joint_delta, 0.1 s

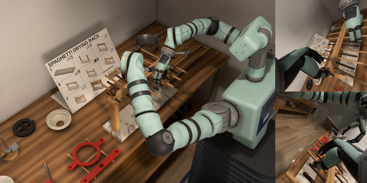R joints 104 25 -59 91 122 -72 15, 386 172 307, -3 10 -99, -7 99 10, 31, tips 13 18 105, 18 61 105, 4 60 105. L joints 79 104 -39 109 140 -90 31, 440 332 386, 0 0 -100, -87 50 0, 35, tips 12 -16 105, 18 -63 105, 4 -63 105. Torso joints 223. Base. Camera -174 992 1250, 45 -53 -72, -76 -65 1

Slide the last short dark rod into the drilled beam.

R509509487578461532571501t500500500i500500500m500500500 L500501500500500500500499t500501500i500499500m499500501
